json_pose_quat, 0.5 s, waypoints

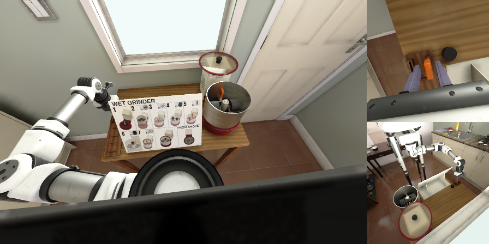R 712 334 858, 16 -1 -99, 0 -100 1, 33. Base. Head -6 58. Camera 238 -8 1432, 52 -6 -85, -11 -99 0
{"arm": {"position": [0.712, 0.334, 0.858], "rotation": [0.003, 0.997, 0.000, 0.080], "gripper": 0.033}, "base": [0.000, 0.000, 0.000], "head": [-0.110, 1.017]}

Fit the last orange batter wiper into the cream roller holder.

{"arm": {"position": [0.712, 0.334, 0.847], "rotation": [0.003, 0.997, 0.004, 0.081], "gripper": 0.000}}
